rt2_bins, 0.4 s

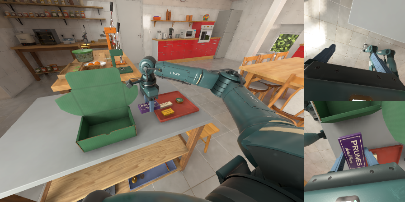R 484 -204 116, 0 -1 -100, 100 -4 0, 55. L 353 484 187, 0 0 -100, 0 -100 0, 110. Base. Head -26 36. Camera 108 -38 447, 73 -35 -59, -43 -90 0

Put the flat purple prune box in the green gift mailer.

0 127 186 129 128 127 126 132 128 128 128 128 128 128 0 128 128 128 128 128
